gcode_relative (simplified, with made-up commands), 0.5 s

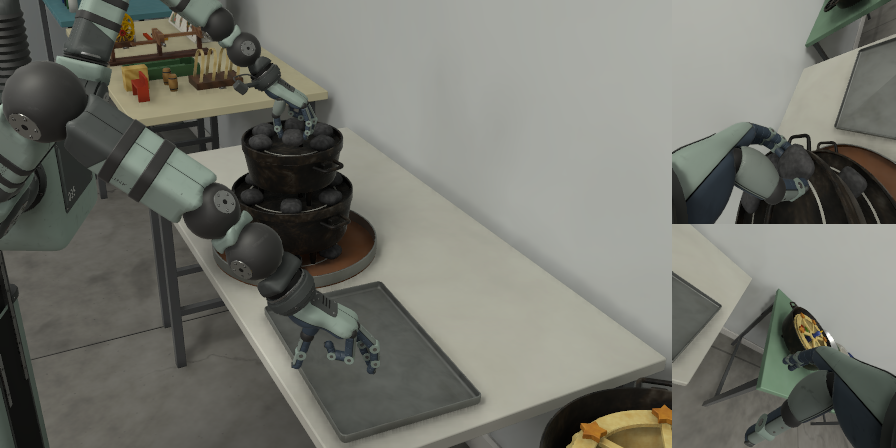R 571 -354 1022, 0 -1 -100, 100 0 0, 81, tips 12 -10 103, 20 88 105, 5 89 105, -9 34 56. L 466 370 1069, 1 0 -100, -100 2 -1, 38, tips 13 -14 104, 20 -65 105, 6 -65 105, -8 -36 47. Base. Camera 594 -1208 1675, -2 89 -46, 100 2 0

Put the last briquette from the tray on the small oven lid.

T1 G91 G1 X0.4 Y0.3 Z-0.1 A0.0 B0.0 C0.0 S80.2
T2 G91 G1 X-6.2 Y13.9 Z-33.8 A0.0 B0.4 C1.7 S23.0
